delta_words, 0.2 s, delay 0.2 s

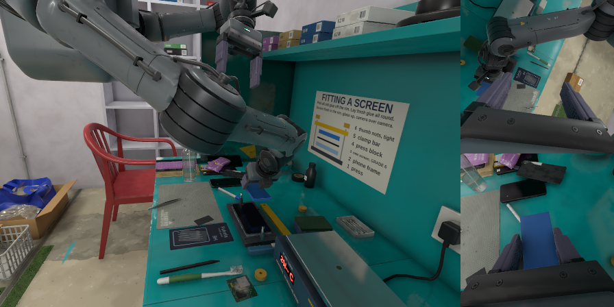R 94 347 741, -17 72 67, 97 0 25, 57. L 21 7 610, -2 88 -47, -84 -27 -47, 88. Base. Camera 1185, 1 31 95, 100 -4 0

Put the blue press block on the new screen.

R left 17 down 21 near 79 ccw 1 close 10 L right 0 B500500500
